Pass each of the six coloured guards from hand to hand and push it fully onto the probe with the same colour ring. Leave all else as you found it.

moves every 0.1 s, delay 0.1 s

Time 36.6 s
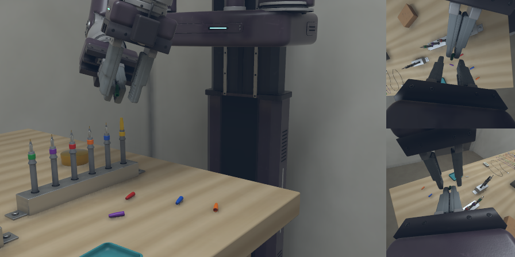C512 R467521409523541412412470463006e461439496 L469521403467594500588531536034e513413440

R493500501504497493500 L508498493498501500500
R489502500509495488500 L513502490495502499500
R485503498514493484500 L517509488492504497500
R483503497518492483500 L521516488489506495500
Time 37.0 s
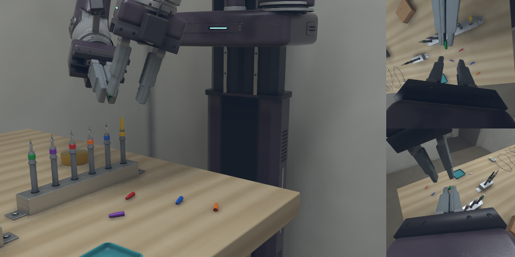C512 R464522409533545417411484456006e457438494 L473521400468595496589532533034e515413439

R482504496520492486500 L525523489486507494500
R481505496522493491500 L527526490484508493500
R480506496524494497500 L528527490483509492500
R480506496524495502500 L529527490483509490500
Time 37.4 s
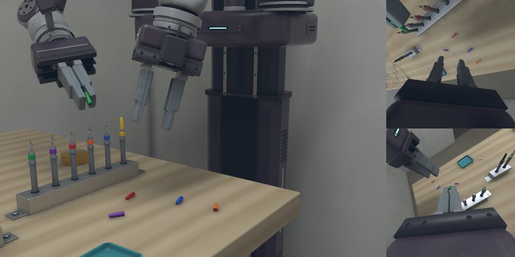C512 R456524407550560438417515447006e446437486 L483532394475595481594528517034e517417437

R479506495524498507500 L529527491484508490500
R478506493523501512500 L529527491485508490500
R478507490521504517500 L529527491485508489500
R480507487518507520500e506504489 L527525492485507489500e504529504
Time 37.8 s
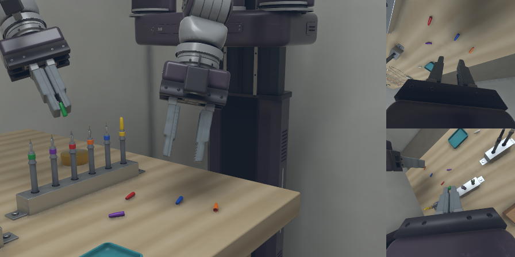C512 R447528404543582463415523452006e442438477 L495543389485591463599517500034e520428439

R481506484514510522500 L523522493487506490500e502526502
R485504484510509520500 L519516495490505492500
R491502487505507515500 L513510497493503494500
R496501493502505510500 L507505498496502496500
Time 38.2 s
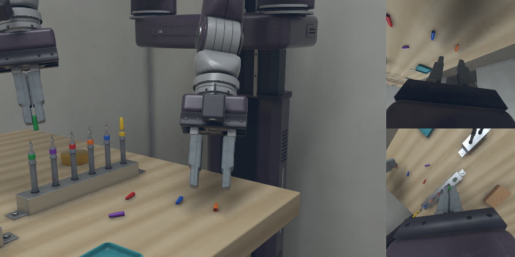C512 R439530397515596476406506466006e448442471 L504552386492586449599503490034e521438440

R499500498 L503502500
L501500501499500500500
L500499502
hold
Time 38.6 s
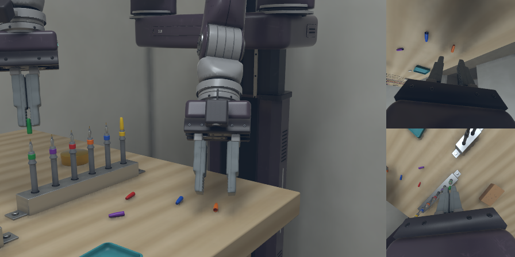C512 R438531396508597477405500469006e450444469 L505553385494585447599500489034e521440440

hold
R500499501
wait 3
R501500500
R501501499
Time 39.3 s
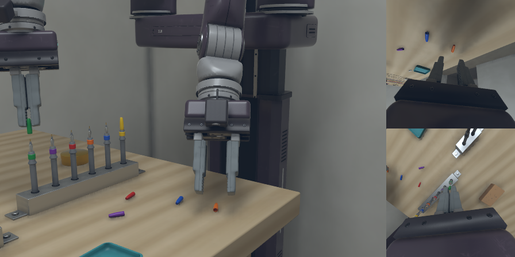C512 R438531395508597477405500469006e450444469 L505553386494585447599500489034e521440440

R500503499
R500504499
R500506500
R501507501
